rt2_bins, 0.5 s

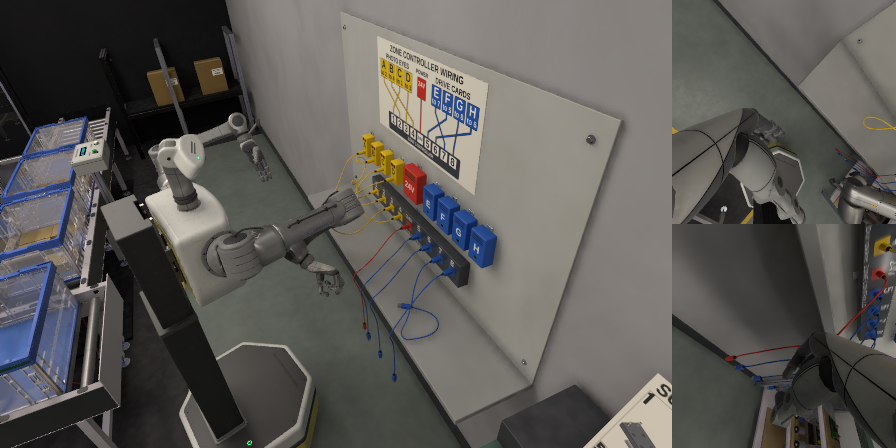R 410 -129 684, -21 -52 -83, 86 -50 9, 10, tips 17 32 122, 18 70 124, 7 47 80, -11 43 71. L 463 408 990, -24 -89 -38, -37 -28 89, 104, tips 9 10 133, 25 -112 135, 6 -113 135, -11 -113 131. Base. Camera -128 -1095 1856, 42 68 -60, 81 -58 -10

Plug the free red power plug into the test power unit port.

0 139 123 51 88 159 177 229 128 128 128 128 128 128 128 128 128 128 128 128 128 128 128 128 128 128 0 128 128 128 128 128 128 128 128 128 128 128 128 128 128 128
